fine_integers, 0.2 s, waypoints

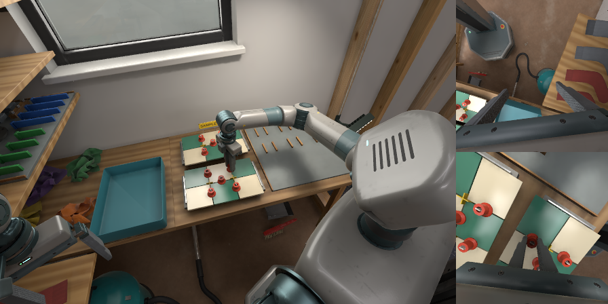R 605 -114 72, 0 0 -100, -99 10 0, 27. L 435 479 315, 0 0 -100, 0 100 0, 128. Base. Camera 88 289 817, 56 -43 -70, -65 -75 -6
60540,-11439,7200,-21054,23308,-70,2659,43476,47924,31501,-39,-31392,0,12800,0,0,0

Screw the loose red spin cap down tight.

60556,-11439,7162,-21048,23307,-57,2269,43488,47939,31490,-39,-31391,2,12800,-3,2,0
